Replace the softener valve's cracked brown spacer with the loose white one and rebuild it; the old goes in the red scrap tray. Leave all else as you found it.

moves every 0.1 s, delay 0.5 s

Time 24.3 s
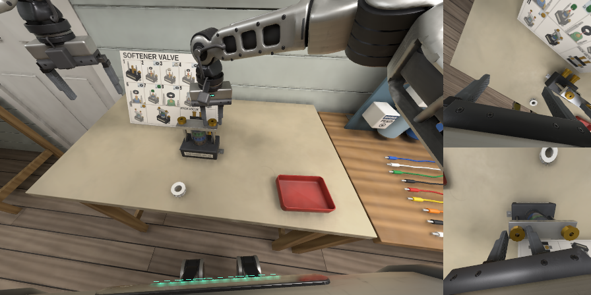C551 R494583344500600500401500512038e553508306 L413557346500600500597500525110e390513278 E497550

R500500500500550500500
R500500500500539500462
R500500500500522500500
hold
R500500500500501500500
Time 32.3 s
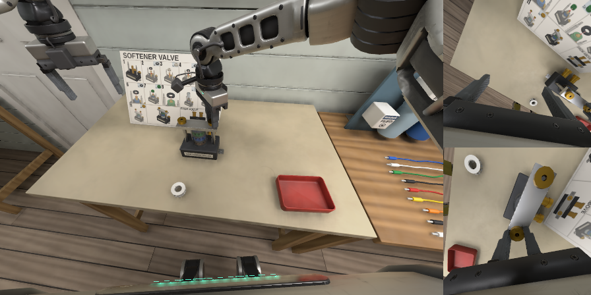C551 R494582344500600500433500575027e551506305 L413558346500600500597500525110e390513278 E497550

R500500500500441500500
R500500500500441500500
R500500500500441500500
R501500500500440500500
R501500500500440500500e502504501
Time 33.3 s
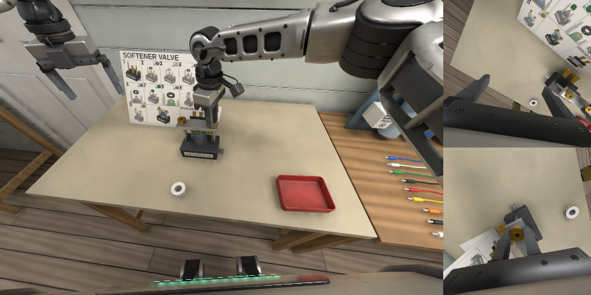C551 R494582344500600500483500401027e555514308 L413557346500600500597500525110e391513278 E497550

R501499501500441500500
R501499501500441500500
R501499501500441500500e501501500
R500499501500441500500
R500499501500445500500
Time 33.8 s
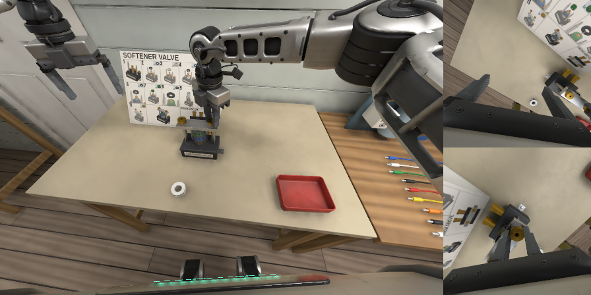C551 R494582344500600500581500441027e556518308 L413557346500600500597500525110e391513278 E497550

R500499501500454500500
R500499501500469500500
R500500501500486500500
hold
hold
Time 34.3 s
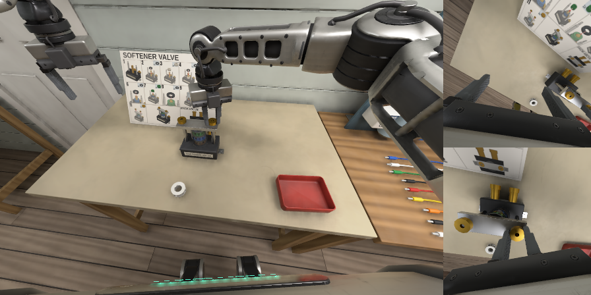C551 R494582343500600500589500545027e557520309 L413557346500600500597500525110e391513278 E497550

R500500501500500500511
hold
hold
hold
R500500499500503500500
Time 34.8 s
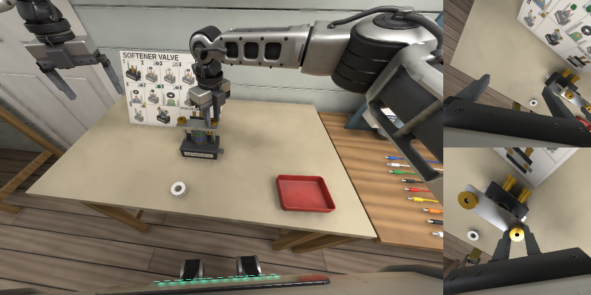C551 R494582344500600500573500569027e557520309 L413557346500600500597500525110e391513278 E497550

R500500500500516500500
R500500500500532500500
R500500500500546500500
R500499500500555500500e499493499
R500499500500558500500
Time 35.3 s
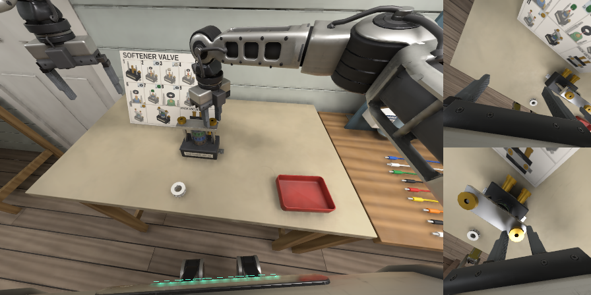C551 R494582344500600500574500567038e557520309 L413557346500600500597500525110e391513278 E497550

R500500500500559500500
R500501500500559500500
R500500500500559500500
R499499500500559500500
R499500500500559500500e498492498
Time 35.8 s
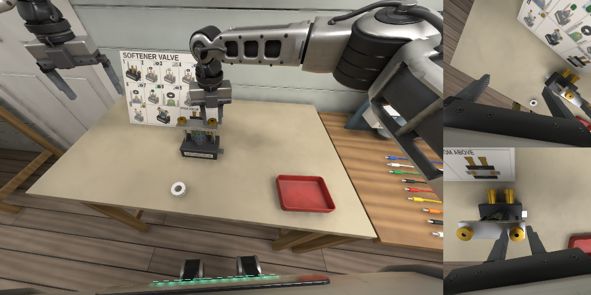C551 R494582344500600500599500488038e556518308 L413557346500600500597500525110e391513278 E497550

R500500500501559500500
R500500500500559500500
R500500500500559500500
R500500500500559500500
R500500500500559500500
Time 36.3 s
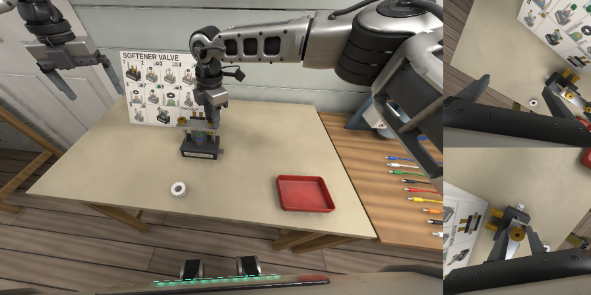C551 R494582344500600500532500405038e555516308 L413557346500600500597500525110e390513278 E497550

R500500500500560500500e497490497
R500500500500560500500
R500500500500559500500
R500500499500559499500
R500500500500559499500
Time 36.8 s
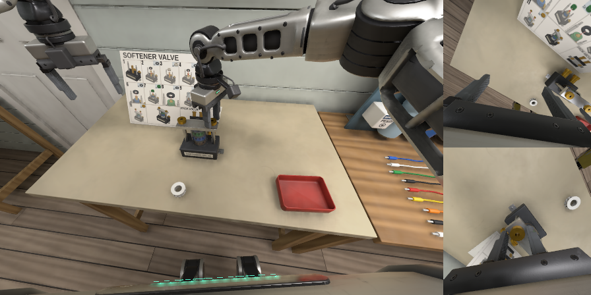C551 R494582344500600500429500430038e554512307 L413557346500600500597500525110e391513278 E497550

R500500500500559500500
R500500500500559500500
R500499500500559500500e493488496
R500500500500557500500
R500500500500550500500
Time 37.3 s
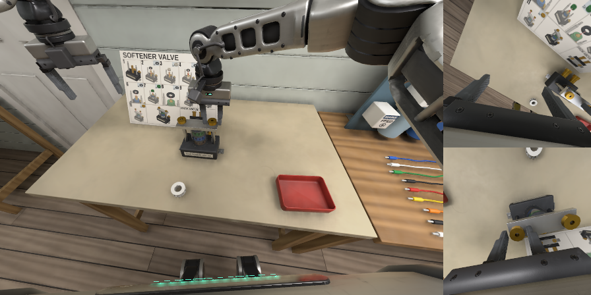C551 R494582344500600500406500534038e552508306 L413557346500600500597500525110e391513278 E497550

R500500500500540500462
R500499500500522500500
R500500500500507500500
hold
R500500500500498500500
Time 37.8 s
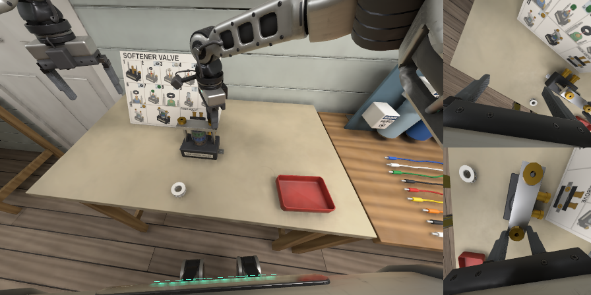C551 R494582344500600500484500599038e549503304 L413558346500600500597500525110e391514278 E497550

R500500500500487500500
R500500500500474500500
R500500500500459500500
R500500500500447500500
R500500500500442500500
